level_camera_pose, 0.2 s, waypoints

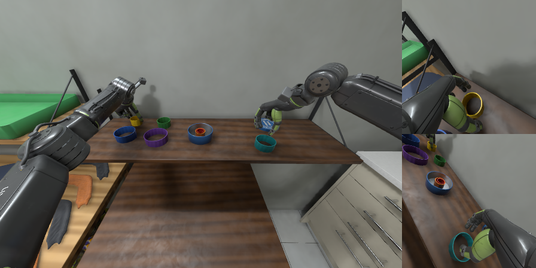R 241 276 425, 0 100 -1, -42 1 91, 38, tips 15 20 124, 24 73 125, 6 73 125, -10 41 66, -21 39 60. L -348 335 626, 15 96 23, 87 -1 -50, 78, tips 15 0 124, 24 -93 126, 7 -93 125, -10 -40 66, -21 -39 60. Base. Head 0 35. Camera 1444, 0 58 82, 100 0 0
R560569356500600499458501591038t500500500i500500500m500500500r500500500l500500500 L413584406515596523587499450078t500500500i500500500m500500500r500500500l500500500 B500500500 E500500

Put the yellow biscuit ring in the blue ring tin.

Rm500499500l501500499 L413585406515596523587499450078l500500499 E500501
